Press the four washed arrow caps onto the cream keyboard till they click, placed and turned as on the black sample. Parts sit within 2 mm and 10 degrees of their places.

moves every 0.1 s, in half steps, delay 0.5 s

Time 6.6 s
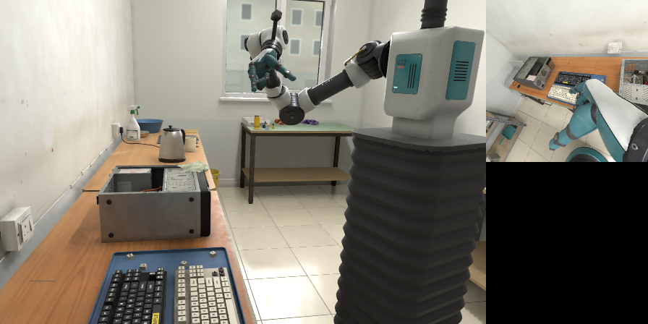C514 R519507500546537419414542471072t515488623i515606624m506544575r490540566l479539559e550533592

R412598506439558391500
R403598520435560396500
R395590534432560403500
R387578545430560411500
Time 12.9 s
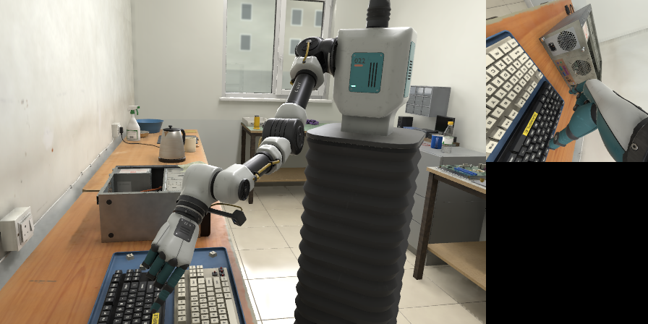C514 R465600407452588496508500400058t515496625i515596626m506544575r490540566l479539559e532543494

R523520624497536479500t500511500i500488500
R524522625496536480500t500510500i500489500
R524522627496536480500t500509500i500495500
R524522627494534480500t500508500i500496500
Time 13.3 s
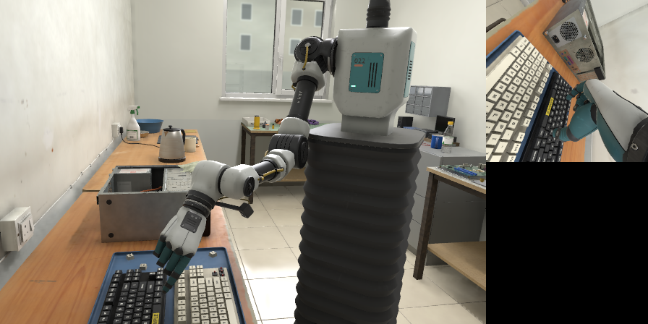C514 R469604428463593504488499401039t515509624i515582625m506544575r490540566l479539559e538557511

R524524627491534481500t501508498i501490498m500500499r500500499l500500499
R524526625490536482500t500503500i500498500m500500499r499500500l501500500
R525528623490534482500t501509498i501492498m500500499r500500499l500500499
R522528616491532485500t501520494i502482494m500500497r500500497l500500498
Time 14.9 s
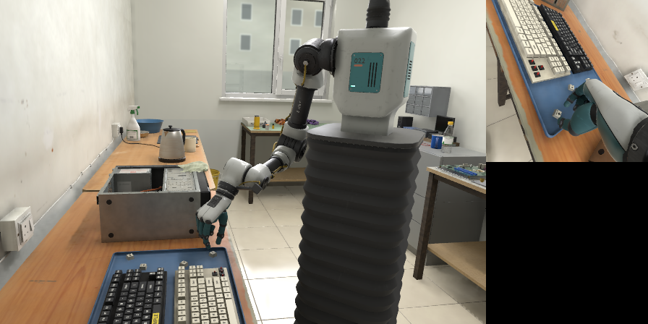C514 R483620495499600500431500428013t515527625i515566625m506544575r490540566l479539560e548562576

hold
R501506498
R501516498
R499524497501498498500
R499526497
R499524497
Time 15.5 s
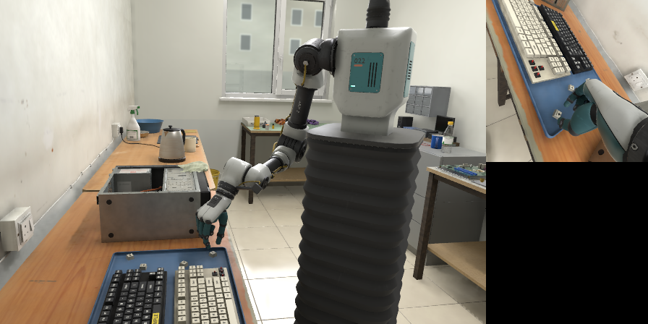C514 R483620494499600500431500428013t515527625i515566625m506544575r490540566l479539560e548563575

R501518498
R501512498
R501506498
R503504499500500500500
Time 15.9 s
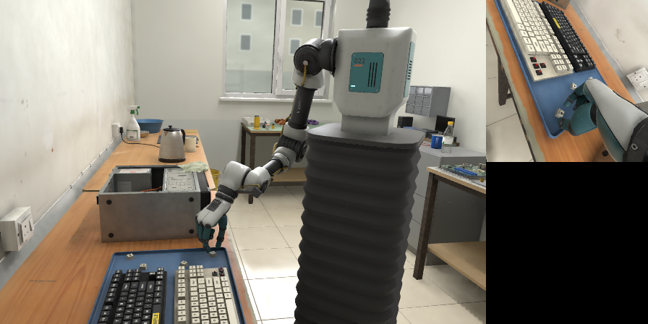C514 R483625494500600500431500427013t515527625i515566625m506544575r490540566l479539560e548563574

hold
hold
R502500501500500500500t501507500i500496500
R504496502
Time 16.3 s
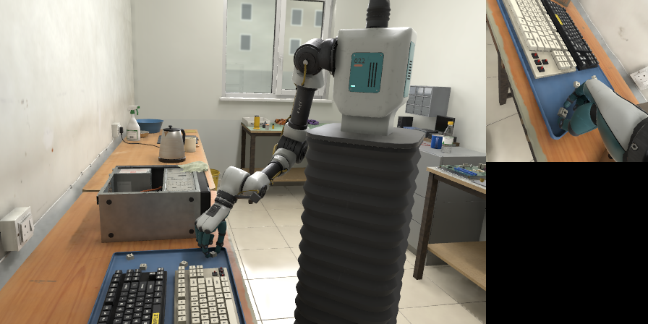C514 R483627494500600500431500427013t515527625i515566625m506544575r490540566l479539560e548563573

Rt500507500i500495500
Rt500507499i500495500
Rt500504500i501495500
Rt501505498i501495498m500500499l500500499
Rt501512496i502489496m500500497r500500497l500500498
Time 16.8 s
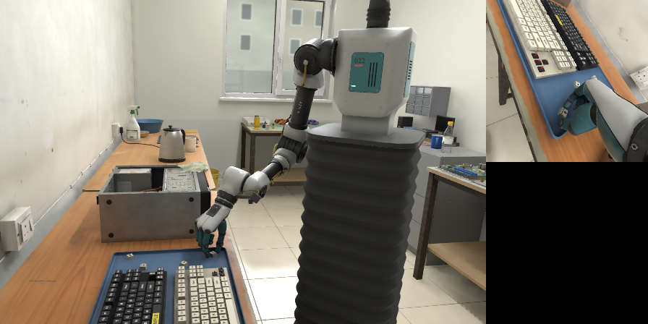C514 R483627495500600500431500427008t515530625i515563625m506544575r490540566l479539560e548563573

Rt502519493i503483493l501500497
Rt502519493i503483493m500500497r500500497
R501494498i503482493m500500497r500500497l501501497
R502478496500498500500m500500497r500500497
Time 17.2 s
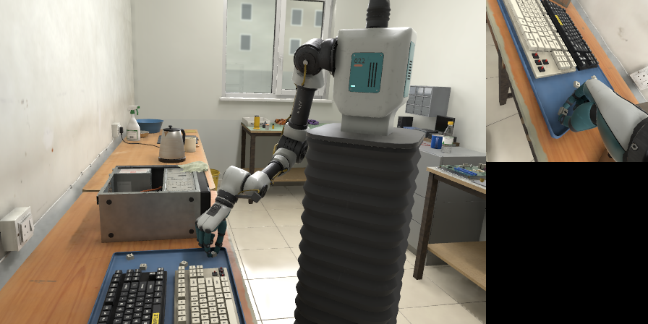C514 R483627494500600500431500427004t515534625i516561626m506544574r490540566l479539560e548563573

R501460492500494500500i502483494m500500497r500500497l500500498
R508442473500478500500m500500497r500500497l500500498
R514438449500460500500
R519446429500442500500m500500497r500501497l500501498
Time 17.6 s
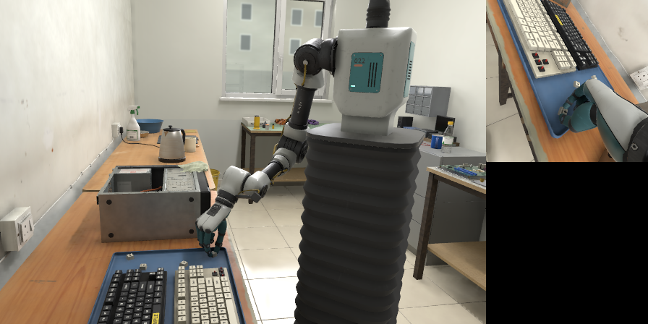C514 R483627495500600500431500427002t515535624i517560625m506544570r490540562l479539556e548563574

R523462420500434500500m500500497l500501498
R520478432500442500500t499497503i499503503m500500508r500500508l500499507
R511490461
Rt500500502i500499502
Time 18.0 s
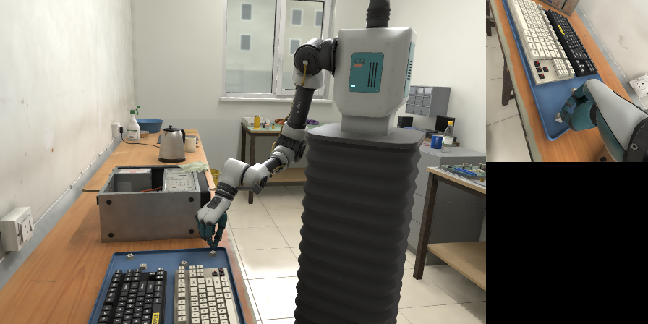C514 R485616488500600500446500416000t516543622i517553623m506544567r490540559l479540553e545563574

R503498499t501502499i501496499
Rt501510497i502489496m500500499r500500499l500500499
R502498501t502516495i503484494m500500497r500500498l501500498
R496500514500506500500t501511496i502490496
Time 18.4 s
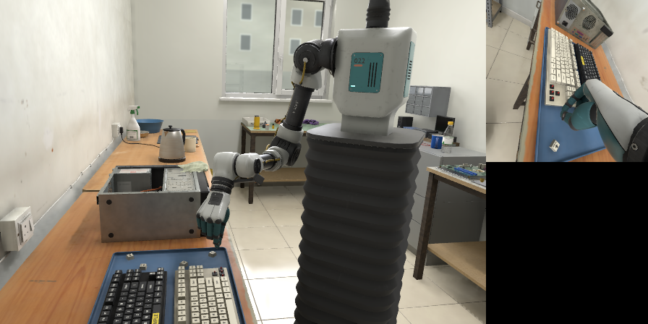C514 R487613478500600500475500403000t515540625i516556626m507544573r490540565l479539559e540564565

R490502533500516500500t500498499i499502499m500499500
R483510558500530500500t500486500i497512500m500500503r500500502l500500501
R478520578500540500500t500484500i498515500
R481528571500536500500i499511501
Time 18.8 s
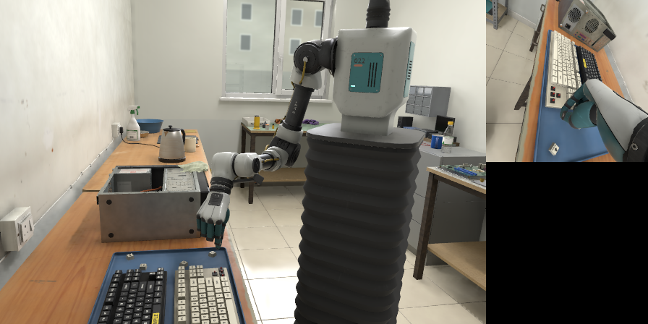C514 R488613478500600500475500403000t515543624i517552625m507544572r490540565l479539559e540564565

R487532547502524501500i499505500l500500501
R495524522502512501500
R499512506
hold
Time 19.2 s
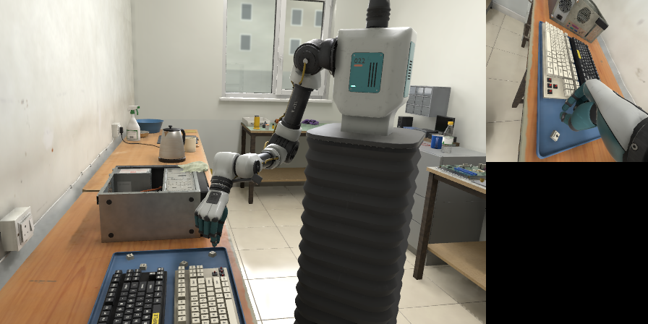C514 R484616490500600500455500411010t515530624i516565625m507544574r490540566l479539559e540561575

hold
hold
R499506497
R500514496
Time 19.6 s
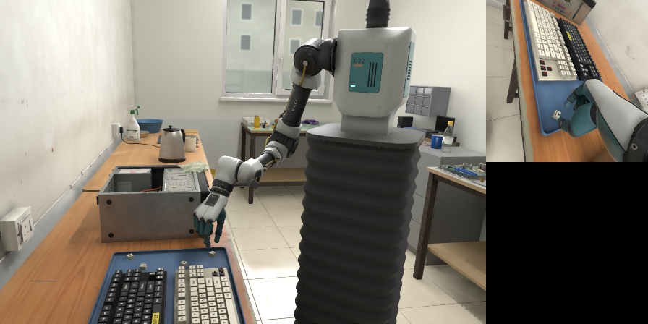C514 R482620495500600500448500415014t515526624i515567625m507544574r490540566l479539560e541560580

R500522496t500501500
R502524496
R501522498
R501516498
R501510498
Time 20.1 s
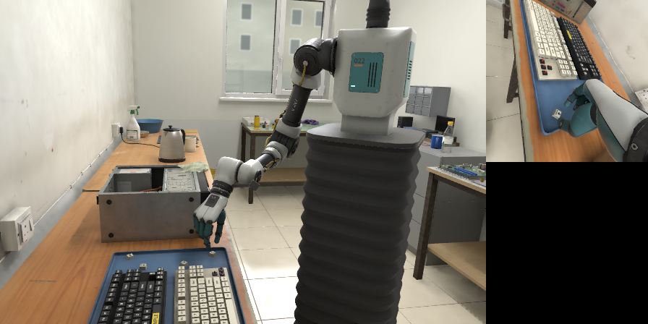C514 R482621495500600500448500415014t515526624i515567625m507544574r490540566l479539560e541560579

R501506498
hold
hold
Rt500503500i500496500
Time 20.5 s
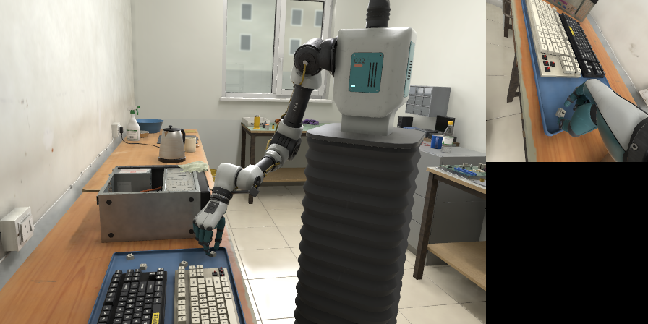C514 R482626495500600500448500415014t515527624i515567625m507544574r490540566l479539560e542561577

hold
Rt500503500i500496500
Rt500503500i501495500
Ri501495500
Rt500503501i501494500
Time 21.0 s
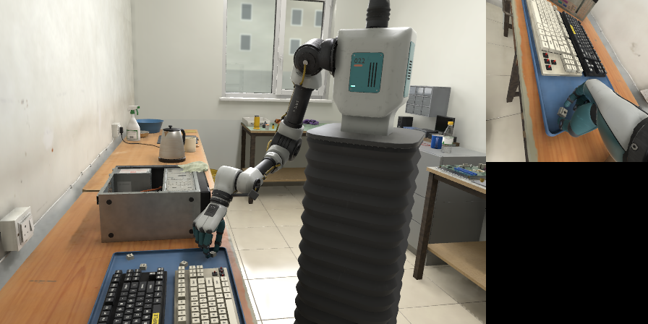C514 R482627495500600500448500415013t515528624i515566625m507544574r490540566l479539560e543562576

Ri501494500
Ri501493499
R502500501500500500500t500506498i501492497m500499499r500500499l500500499
Rt501514495i502485494m500500497r500500497l500500497
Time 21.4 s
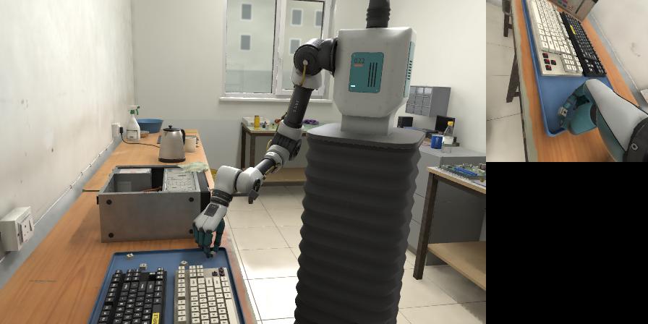C514 R482627494500600500448500415006t515532624i516562626m507544574r490540566l479539560e543561576

R501496498t502520492i503481492m500500497l501500497
R502478496500498500500t502519493m500500497r500500497l501501497
R503456488500494500500m500500497r500500497l501501497
R510438463500478500500m500500497
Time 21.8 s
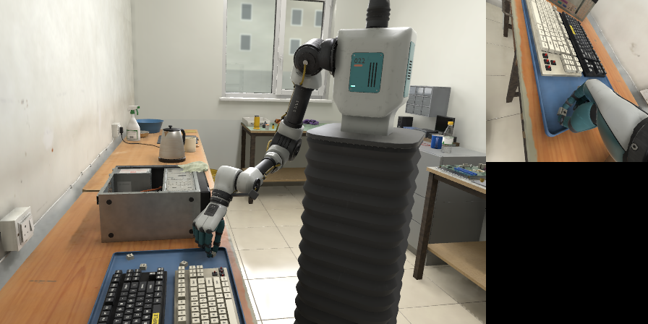C514 R482627495500600500448500415004t515532625i516559626m507544574r490540566l479539559e543561576

R519434434500460500500m500500497r500500497l500500498
R526446409500442500500
R529466397500432500500m500500497r499500497l500500498
R529484397500432500500
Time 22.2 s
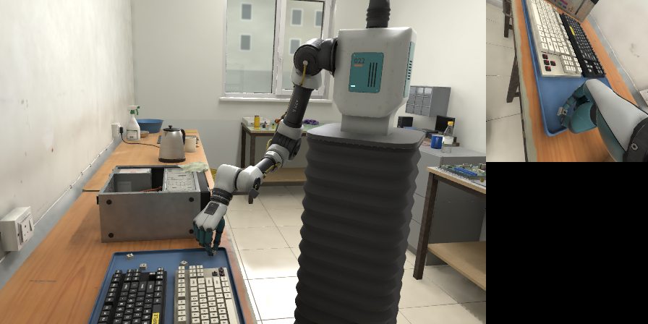C514 R483622494500600500450500413003t515534624i516559626m507544569r491540561l479540555e542561578

R527498407500440500500m500500497r500501498l500501498
R521510430501456498500
R514516456501470498500m500501498l500501499
R509512480r499501499
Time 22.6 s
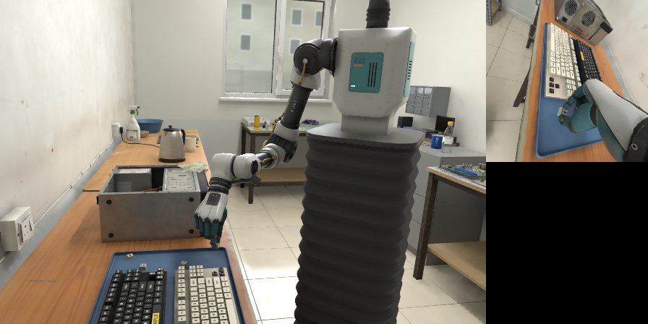C514 R487613476499600500488500401003t515534624i516559626m507544566r490540558l479540553e537563566

hold
R503498499
Rr500502499
hold
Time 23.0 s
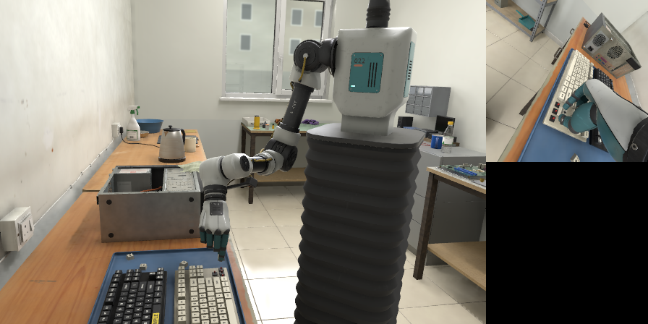C514 R491616464500600501516501401003t515534624i516559626m507545563r490541557l478541551e535565548

R501502498
R502510501
R502516501499502502500
R502516501499504502500
